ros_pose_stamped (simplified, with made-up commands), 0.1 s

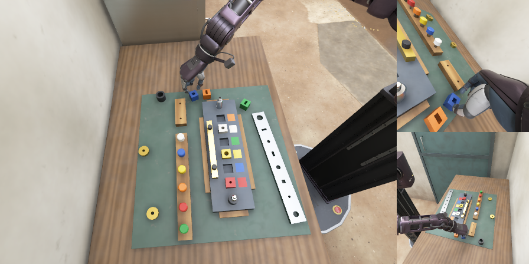R 479 -405 53, 0 0 -100, 100 1 0, 15, tips 12 20 104, 13 59 105, 6 36 63, -8 34 56, -18 33 50. Base. Camera 630 17 599, -16 -43 -89, -91 41 -3
pose: {position: {x: 0.4789, y: -0.4048, z: 0.0534}, orientation: {x: 0.704, y: 0.710, z: 0.002, w: 0.000}}
gripper: {position: 0.0153}
thumb: {thumb_x: 0.0123, thumb_y: 0.0198, thumb_z: 0.1042}
index: {index_x: 0.0130, index_y: 0.0589, index_z: 0.1055}
middle: {middle_x: 0.0055, middle_y: 0.0364, middle_z: 0.0625}
ring: {ring_x: -0.0084, ring_y: 0.0338, ring_z: 0.0556}
little: {little_x: -0.0181, little_y: 0.0325, little_z: 0.0502}
base: {forward: 0.0000, left: 0.0000, turn_left: 0.000}

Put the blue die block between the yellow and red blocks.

pose: {position: {x: 0.4776, y: -0.4041, z: 0.0400}, orientation: {x: 0.704, y: 0.710, z: -0.001, w: -0.001}}
gripper: {position: 0.0154}
thumb: {thumb_x: 0.0124, thumb_y: 0.0197, thumb_z: 0.1042}
index: {index_x: 0.0129, index_y: 0.0586, index_z: 0.1055}
middle: {middle_x: 0.0055, middle_y: 0.0364, middle_z: 0.0626}
ring: {ring_x: -0.0084, ring_y: 0.0339, ring_z: 0.0550}
little: {little_x: -0.0179, little_y: 0.0325, little_z: 0.0503}
base: {forward: -0.0001, left: -0.0001, turn_left: 0.000}
